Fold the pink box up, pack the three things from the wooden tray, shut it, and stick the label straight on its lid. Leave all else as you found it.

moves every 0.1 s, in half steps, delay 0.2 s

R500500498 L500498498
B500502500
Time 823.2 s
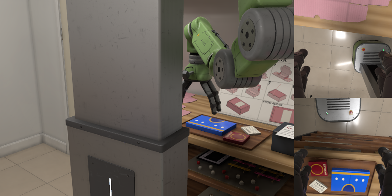C516 R546586517500600500419500558126t518426647i518574647m482574647r482426647e559540443 L481581576500600500581500442126t518574647i518426647m482426647r482574647e480539502

B499506499
B498513499
B497520498
R494498500 B497527497
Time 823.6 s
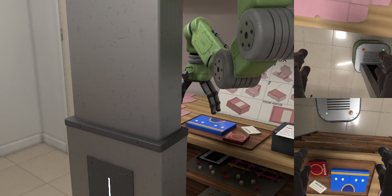C516 R545586518500600500419500558126t518426647i518574647m482574647r482426647e557540444 L480581577500600500581500442126t518574647i518426647m482426647r482574647e478539503

B496533496
B496539496
B495544495
B494548495
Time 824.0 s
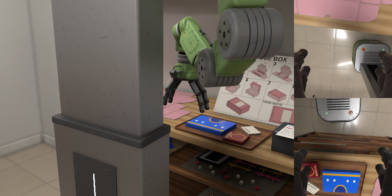C516 R534586524500600500419500559126t518426647i518574647m482574647r482426647e545540450 L469581584500600500581500441126t518574647i518426647m482426647r482574647e467539510

B493553494
B493557494
B493560494
B493563494
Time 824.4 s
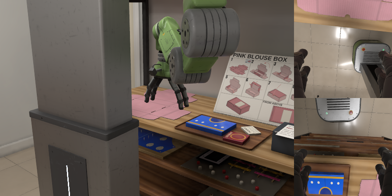C516 R516586534500600500420500560126t518426647i518574647m482574647r482426647e526540459 L452581595500600500580500440126t518574647i518426647m482426647r482574647e449539521

B493565493
B492566492
B492566493
B492566493
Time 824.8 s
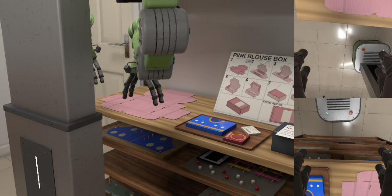C516 R494586547500600500422500562126t518426647i518574647m482574647r482426647e503540472 L431581610500600500578500438126t518574647i518426647m482426647r482574647e427539536

B493565493
B493563493
B493561494
B493558494
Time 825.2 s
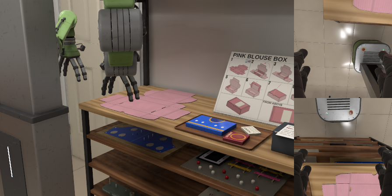C516 R472586561500600500423500564126t518426647i518574647m482574647r482426647e480540486 L411581625500600500577500436126t518574647i518426647m482426647r482574647e405539551

B493554494
B494550494
B494545495
B495540496
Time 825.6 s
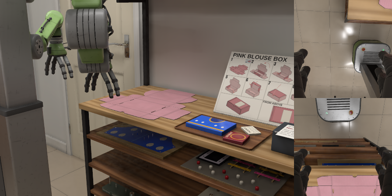C516 R453586573500600500424500565126t518426647i518574647m482574647r482426647e460540497 L393581638500600500576500435126t518574647i518426647m482426647r482574647e386539563

B496534497
B497528497
B497522497
B498515498
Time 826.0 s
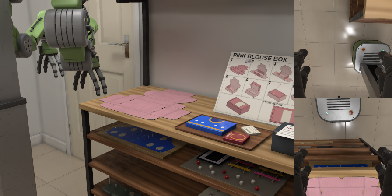C516 R442586580500600500425500566126t518426647i518574647m482574647r482426647e447540505 L382581646500600500575500434126t518574647i518426647m482426647r482574647e375539572

B499509499
hold
hold
hold
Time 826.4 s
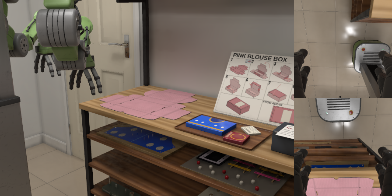C516 R438586583500600500425500566126t518426647i518574647m482574647r482426647e444540507 L379581648500600500575500434126t518574647i518426647m482426647r482574647e371539574

hold
hold
E499500
E485504
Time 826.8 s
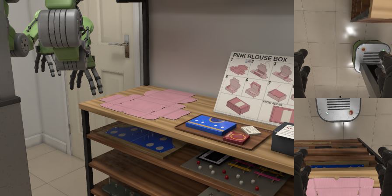C516 R439586582500600500425500566126t518426647i518574647m482574647r482426647e444540507 L380581648500600500575500434126t518574647i518426647m482426647r482574647e371539575

E457513
E421523
E390532
E371537
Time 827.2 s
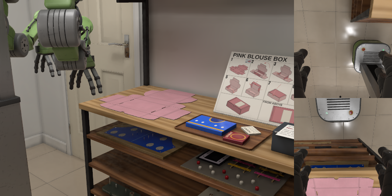C516 R438586583500600500425500566126t518426647i518574647m482574647r482426647e444540507 L379581648500600500575500434126t518574647i518426647m482426647r482574647e371539575

E369537
E384533
E413525
hold
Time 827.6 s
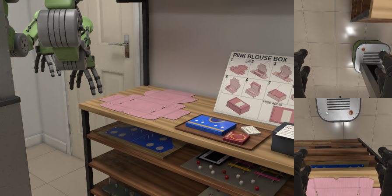C516 R438586583500600500425500566126t518426647i518574647m482574647r482426647e444540507 L379581648500600500575500434126t518574647i518426647m482426647r482574647e371539575

hold
hold
hold
hold
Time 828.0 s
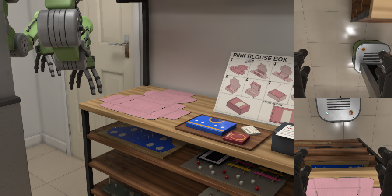C516 R438586582500600500425500566126t518426647i518574647m482574647r482426647e444540507 L379581648500600500575500434126t518574647i518426647m482426647r482574647e371539575

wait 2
R499502497 L499502497
R499514497e500514500 L499512497e500514500
R499530497e500532500 L499530497e500530500
R501544498e500544500 L499544497e500544500
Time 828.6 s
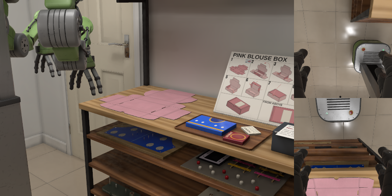C516 R438587582500600500425500566126t518426647i518574647m482574647r482426647e444541507 L379582648500600500575500434126t518574647i518426647m482426647r482574647e371540574

R501548498e500546500 L501548498e500548500
R501542498e500544500 L501542498e500544500
R499530497e500534500 L499530497e500534500
Re500518500
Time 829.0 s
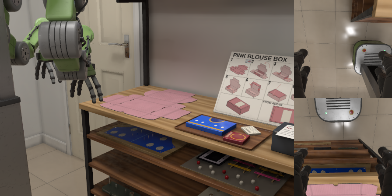C516 R439597582500600500425500566126t518426647i518574647m482574647r482426647e444550507 L379592648500600500575500434126t518574647i518426647m482426647r482574647e371549574

hold
hold
hold
hold
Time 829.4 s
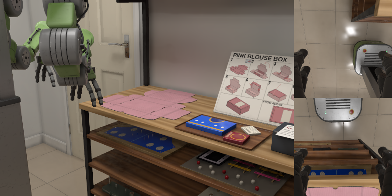C516 R438599582500600500425500566126t518426647i518574647m482574647r482426647e444552507 L379593648500600500575500434126t518574647i518426647m482426647r482574647e371551574

L501500498
L504500501500504500500
L511502505501512498500
L518506510502520497500
L526510515502528497500
L534512518502536497500e506506516
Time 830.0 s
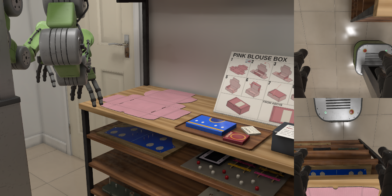C516 R439599582500600500425500566126t518426647i518574647m482574647r482426647e444552507 L381594649501600500571500430126t518574647i518426647m482426647r482574647e371552576

L540514523503544495500e508502520
L548516526506552495500e509504523
L555518530506558495500e512506528
Re500500500 L562516533508564496500e516508530
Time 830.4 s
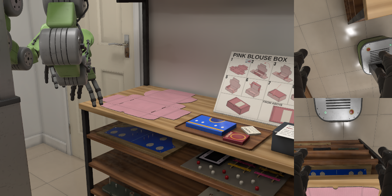C516 R439599582500600500425500566126t518426647i518574647m482574647r482426647e444552507 L388597654504600501549499413126t518574647i518426647m482426647r482574647e373553580

Re500496500 L571516534509570494500e519508532
L577516536512574493500
L584514536515578493500e525504534
L589512537516582494500
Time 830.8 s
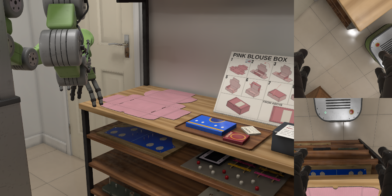C516 R439599582500600500425500566126t518426647i518574647m482574647r482426647e444552507 L402601661508600503504503400126t518574647i518426647m482426647r482574647e377555588

L594510533518584495500
L599508532519584496500e534496535
L603504530521586497500e538488533
L605500528524586497500
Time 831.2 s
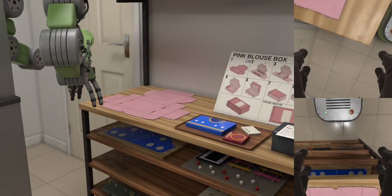C516 R439599582500600500425500566126t518426647i518574647m482574647r482426647e444552507 L421604669515599507448514416126t518574647i518426647m482426647r482574647e384555595

L603498522524586497500
L604494518526584498500e542486527
L602492514526580501500
L598490509526576501500
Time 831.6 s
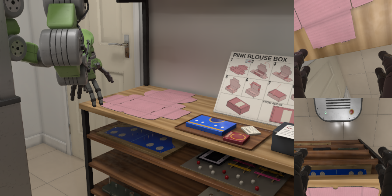C516 R439599582500600500425500566126t518426647i518574647m482574647r482426647e444552507 L443604675522597511410524465126t518574647i518426647m482426647r482574647e393552602

L593488506524570500500
L588486502524566500500e539482514
L580484499524560500500e536480510
L571486495522554500500e532482507
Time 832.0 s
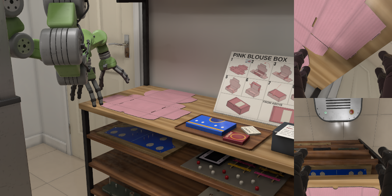C516 R439599582500600500425500566126t518426647i518574647m482574647r482426647e444552507 L464603678528595515405524520126t518574647i518426647m482426647r482574647e402549607

L562488494519546501500
L552486495517538500500
L541488494514530500500
L531492494512524501500
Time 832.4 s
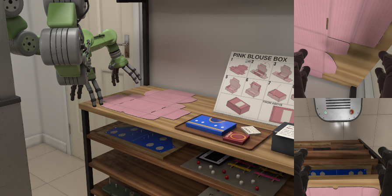C516 R439599582500600500425500566126t518426647i518574647m482574647r482426647e444552507 L479600677533593517420518557126t518574647i518426647m482426647r482574647e408545608

L519494496507514500500
L507496497503506499500
L501496498
hold
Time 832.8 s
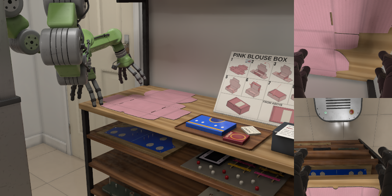C516 R439599582500600500425500566126t518426647i518574647m482574647r482426647e444552507 L485599677535592519429513569126t518574647i518426647m482426647r482574647e410545608

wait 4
L498496496
hold
hold
L499498497
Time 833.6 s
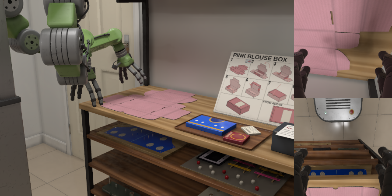C516 R439599582500600500425500566126t518426647i518574647m482574647r482426647e444552507 L485599677535592518429513569126t518574647i518426647m482426647r482574647e410545608

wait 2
R503500499501500498500
R511500505503496495500
R525502513504492491500
R541504518506490485500
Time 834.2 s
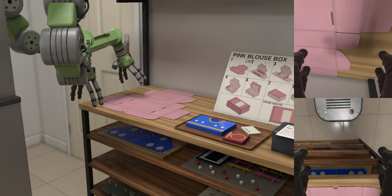C516 R439599583501600500425500566126t518426647i518574647m482574647r482426647e444552507 L485599676535592518429513569126t518574647i518426647m482426647r482574647e410545608

R555506523507486478500
R568504527509482472500
R582500532509478465500
R596494537508474460500
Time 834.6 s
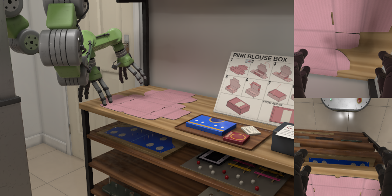C516 R451600588515599506419509558126t518426647i518574647m482574647r482426647e444553508 L485599677535592518429513569126t518574647i518426647m482426647r482574647e410545608

R607486542506470453500
R618478544503466446500
R624468546499462441500
R628454546494458435500
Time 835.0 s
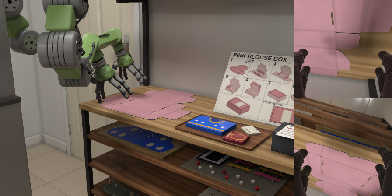C516 R474598597543589516415533540126t518426647i518574647m482574647r482426647e445554511 L485598676535592518429513569126t518574647i518426647m482426647r482574647e410545608

R627440548488456429500
R621430549481454422500
R613420551473454419500
R604412554466452416500
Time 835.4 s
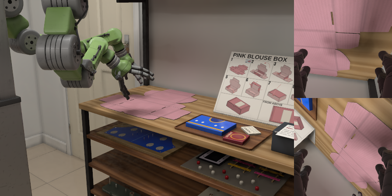C516 R501586608573563527433574511126t518426647i518574647m482574647r482426647e446556515 L485599676535592518429513569126t518574647i518426647m482426647r482574647e410545608

R590406557459452411500
R573406560450454407500
R552414565443456406500
R535426570437458404500
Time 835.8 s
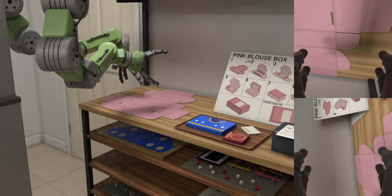C516 R521566620588522542490595470126t518426647i518574647m482574647r482426647e449558519 L485599676535592518429513569126t518574647i518426647m482426647r482574647e410545608

R518442573431458402500
R505462574424460402500
R494488573421460403500
R486514570420460404500
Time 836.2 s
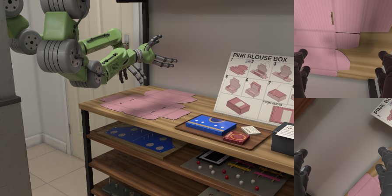C516 R526553636576491565559553438126t518426647i518574647m482574647r482426647e453558523 L485599677535592518429513569126t518574647i518426647m482426647r482574647e410545608

R480540564419460406500
R479560556418460407500
R481578545420458409500e531506521 Le503496502
R485586533422456413500e534502525 Le503494502
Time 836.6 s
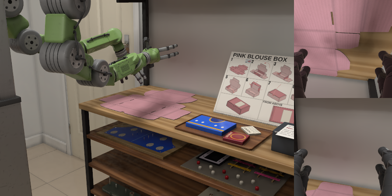C516 R522560651548494588582467453126t518426647i518574647m482574647r482426647e458558527 L485599676535592518429513569126t518574647i518426647m482426647r482574647e410545608

R487588523422452415500
R493586510424452419500
R502580497429450423500
R509570487435448429500
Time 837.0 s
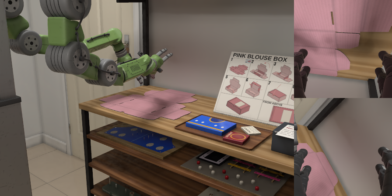C516 R519579657522524595548413510126t518426647i518574647m482574647r482426647e464557532 L485598677535592519429513569126t518574647i518426647m482426647r482574647e410544608

R516558480439448434500
R523548470441450440500
R526538462445452446500
R532526457448454452500
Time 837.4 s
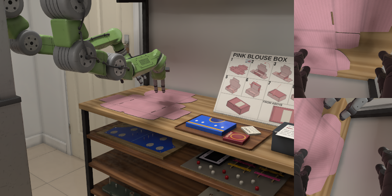C516 R522593653509556582491418557126t518426647i518574647m482574647r482426647e472553538 L485599677535592518429513569126t518574647i518426647m482426647r482574647e410545608

R536520452449456458500
R537512450454458464500
R534506450458462469500
R533500452462468474500
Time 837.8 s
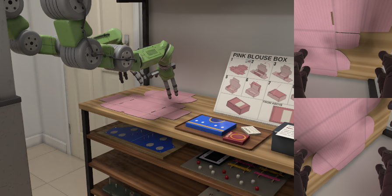C516 R529599643507579561449451570126t518426647i518574647m482574647r482426647e478546543 L485598676535592518429513569126t518574647i518426647m482426647r482574647e410545608

R530496455467472477500
R527496460472478484500
R520494468477482487500
R515494474484486491500
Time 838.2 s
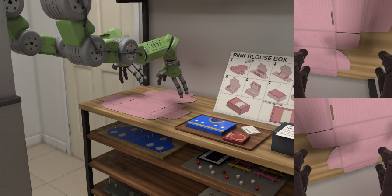C516 R536599633510590542428478566126t518426647i518574647m482574647r482426647e481541546 L485598676535592518429513569126t518574647i518426647m482426647r482574647e410545608

R510494482489492495500
R504496491494496498500
hold
Re502522501
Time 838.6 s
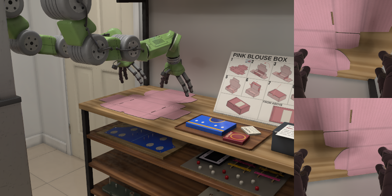C516 R539599630512593535423487562126t518426647i518574647m482574647r482426647e483539547 L485599676535592518429513569126t518574647i518426647m482426647r482574647e410545608

hold
hold
R502548497503502495500 L503548499502502501500
R506594495505502493500 L509594501
